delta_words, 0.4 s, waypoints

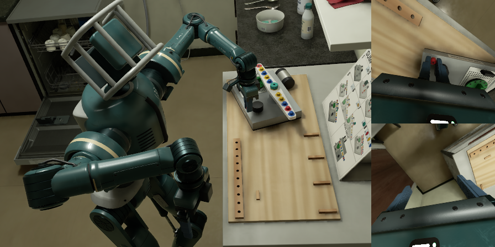R -88 897 671, 0 100 0, 36 0 93, 110. L 98 1123 1322, 0 100 -1, -24 1 97, 13. Base. Camera 1236, -9 66 74, 99 13 0

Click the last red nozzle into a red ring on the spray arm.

L right 30 up 20 away 109 tipaway 0 close 13 B500500500
